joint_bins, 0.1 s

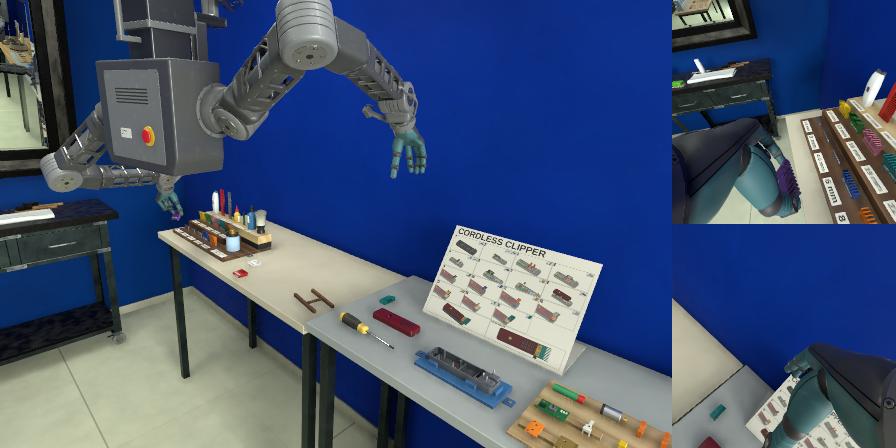R joints 38 126 -49 124 106 -34 8, 392 -509 1340, 0 0 -100, 100 0 0, 96, tips 15 -12 123, 21 106 124, 4 106 125, -13 107 122. L joints -40 36 19 121 7 -70 110, 336 521 1037, 38 -13 -91, -1 -99 14, 28, tips 14 -17 125, 15 -76 126, 6 -45 63, -10 -42 56. Torso joints 616. Base. Camera -639 -1023 1534, 78 56 -30, 59 -81 3

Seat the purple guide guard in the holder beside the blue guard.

128 128 128 128 128 128 128 255 128 128 128 128 128 128 128 128 128 128 128 128 131 124 127 120 124 142 130 34 128 128 128 128 128 128 128 128 128 128 128 128 128 128 128 128
